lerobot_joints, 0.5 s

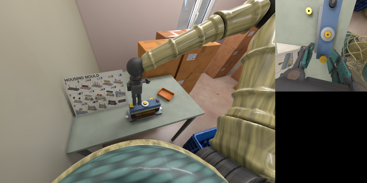R joints 134 38 54 136 111 63 -3, 491 -94 170, 0 0 -100, -100 10 0, 50. Torso joints 574. Base. Head -13 46. Camera 129 -19 624, 68 -16 -72, -23 -97 0
{"j1.pos": 134.1, "j2.pos": 38.0, "j3.pos": 53.6, "j4.pos": 135.6, "j5.pos": 111.5, "j6.pos": 63.3, "j7.pos": -3.2, "grip.pos": 45, "t1.pos": 574.4, "forward.pos": 0.0, "left.pos": 0.0, "turn_left.pos": 0.0, "pan.pos": -13.1, "tilt.pos": 46.0}

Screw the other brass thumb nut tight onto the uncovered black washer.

{"j1.pos": 131.9, "j2.pos": 43.8, "j3.pos": 53.9, "j4.pos": 134.1, "j5.pos": 109.1, "j6.pos": 67.7, "j7.pos": -28.2, "grip.pos": 45, "t1.pos": 574.6, "forward.pos": -0.1, "left.pos": 0.0, "turn_left.pos": 0.0, "pan.pos": -13.1, "tilt.pos": 46.0}
